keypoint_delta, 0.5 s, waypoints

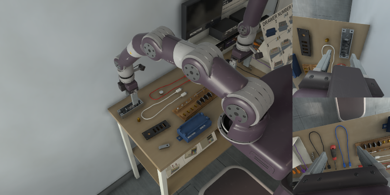R 359 785 878, 0 100 0, -81 0 -59, 94. L -161 836 791, 0 100 0, -52 0 85, 62. Base. Camera 940, -8 73 68, 99 11 0

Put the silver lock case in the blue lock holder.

R499500500501500500501500500 L488523506494500498501502502
